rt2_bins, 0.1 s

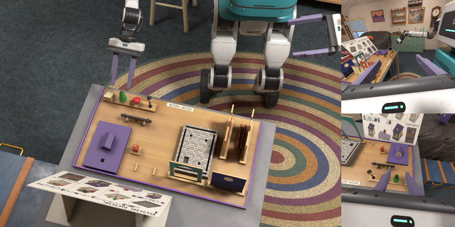R 483 -544 126, 73 -14 -67, -19 -98 0, 52. L 364 82 295, 6 -98 -21, -99 -8 7, 128. Base. Camera 1368 -264 1550, -47 -5 -88, -7 100 -2

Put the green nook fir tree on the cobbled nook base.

0 129 128 125 128 128 128 151 128 128 128 128 128 128 0 128 128 128
